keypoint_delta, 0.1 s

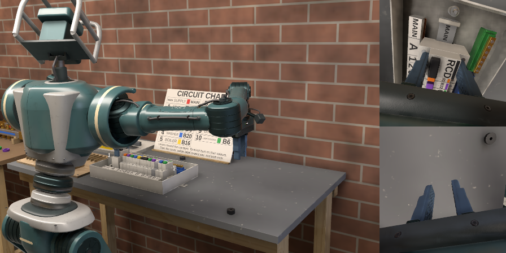R 152 425 1392, 0 100 0, -58 0 -82, 30. L -285 485 1677, 0 100 0, 59 0 81, 44. Base. Camera 569, -1 23 97, 100 3 0

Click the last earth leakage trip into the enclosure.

R500500500 L500501500496499492506499507
